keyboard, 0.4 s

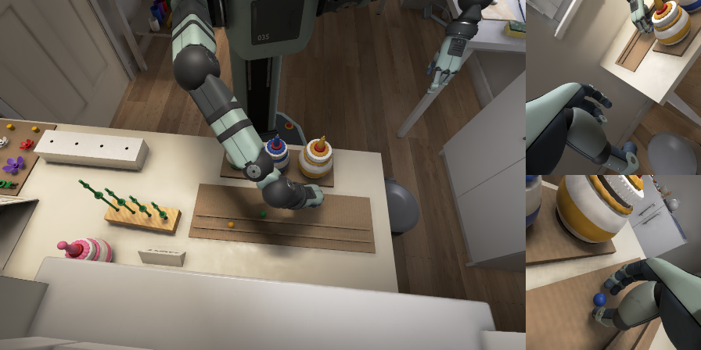R 132 700 284, 1 100 0, 93 -1 36, 28, tips 13 19 104, 20 60 105, 5 60 105, -9 34 55. L 453 517 557, 0 100 0, 27 0 96, 38, tips 13 -5 95, 13 -74 96, 5 -37 62, -8 -34 55. Base. Camera 1478, 2 88 47, 100 -2 0

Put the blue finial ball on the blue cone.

R> f10
